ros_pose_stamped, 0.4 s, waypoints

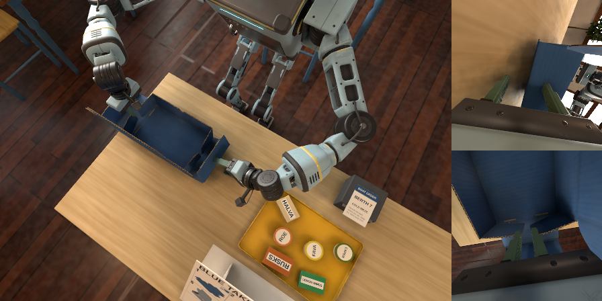R 582 -200 83, 1 1 -100, 100 4 1, 21. L 583 183 49, 2 -84 -55, 0 -55 84, 68. Base. Camera 776 349 946, -26 -20 -94, -54 84 -2
right_pose: {position: {x: 0.5825, y: -0.1996, z: 0.0830}, orientation: {x: -0.694, y: -0.720, z: -0.006, w: 0.001}}
right_gripper: {position: 0.0215}
left_pose: {position: {x: 0.5832, y: 0.1835, z: 0.0487}, orientation: {x: 0.880, y: 0.004, z: 0.008, w: 0.475}}
left_gripper: {position: 0.0677}
base: {forward: 0.0000, left: 0.0000, turn_left: 0.000}

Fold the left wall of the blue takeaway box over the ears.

right_pose: {position: {x: 0.5824, y: -0.2004, z: 0.0771}, orientation: {x: -0.694, y: -0.720, z: -0.006, w: 0.004}}
right_gripper: {position: 0.0219}
left_pose: {position: {x: 0.5833, y: 0.1781, z: 0.0467}, orientation: {x: 0.879, y: 0.004, z: 0.007, w: 0.477}}
base: {forward: 0.0001, left: -0.0001, turn_left: 0.000}
